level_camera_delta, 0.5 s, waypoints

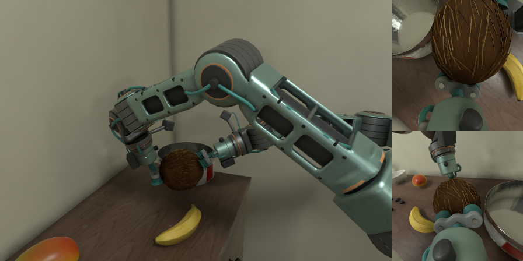R -1 358 782, -92 36 -16, -19 -4 98, 40. L -102 396 758, 35 93 12, 20 5 -98, 40. Camera 1270, 0 33 95, 100 0 0

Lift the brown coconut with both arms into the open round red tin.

R491491497501500501500 L508485508500501500500
